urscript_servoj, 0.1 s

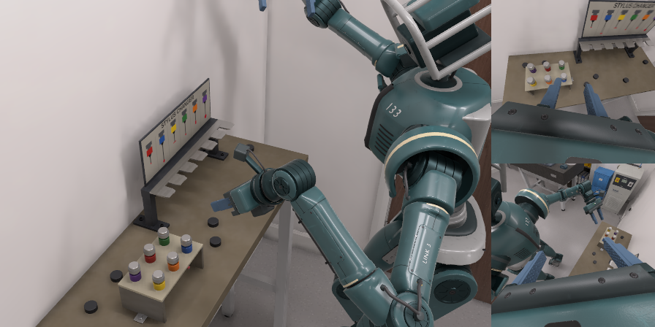R joints 110 32 -51 77 -42 98 -44, 377 -80 531, -21 77 -61, 89 41 21, 110. L joints 22 67 5 126 -98 75 1, 454 294 256, 66 -39 -64, -57 -82 -8, 44. Torso joints 394. Base. Camera 285 1154 982, 12 -80 -59, -99 -15 1
servoj([1.9163, 0.5667, -0.8927, 1.3435, -0.7303, 1.7182, -0.7746]) # right
rq_move(0) # right
servoj([0.3890, 1.1736, 0.0843, 2.1995, -1.7151, 1.3127, 0.0150]) # left
rq_move(154) # left
set_torso([0.394])
set_base([0.000, 0.000, 0.0000])

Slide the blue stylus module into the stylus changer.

servoj([0.3844, 1.0917, -0.0399, 2.1086, -1.8158, 1.2292, -0.0439]) # left
